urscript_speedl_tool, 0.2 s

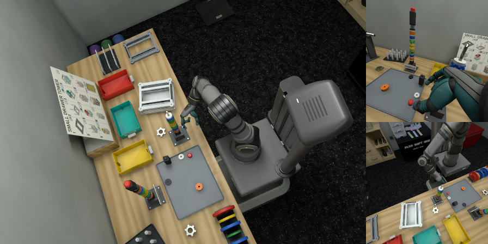R -166 1290 507, 18 81 -55, -96 1 -29, 30, tips 13 10 105, 13 68 105, 6 37 62. Base. Camera 2268, -15 92 37, 99 16 0

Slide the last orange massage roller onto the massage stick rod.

speedl(in_tool([0.102, 0.041, 0.212, 0.23, 0.17, -0.33]), a=5)
rq_move(159)
set_thumb([0.000, 0.000, 0.000])
set_index([0.000, 0.000, 0.000])
set_middle([0.000, 0.000, 0.000])
set_base([0.000, 0.000, 0.00])
